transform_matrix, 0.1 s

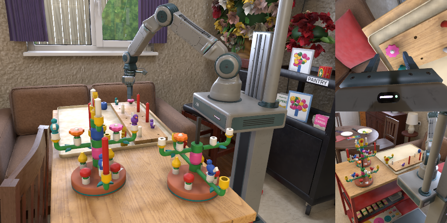R 437 -433 74, 1 0 -100, 33 94 1, 64. Base. Camera 741 1062 493, -33 -89 -32, -94 33 4
matrix: -0.944 0.329 0.008 0.437 0.329 0.944 0.004 -0.433 -0.006 0.006 -1.000 0.074; gripper: 0.064
base: 0.000 0.000 0.000

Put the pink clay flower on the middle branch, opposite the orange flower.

matrix: -0.941 0.338 0.008 0.435 0.338 0.941 0.004 -0.431 -0.006 0.006 -1.000 0.070
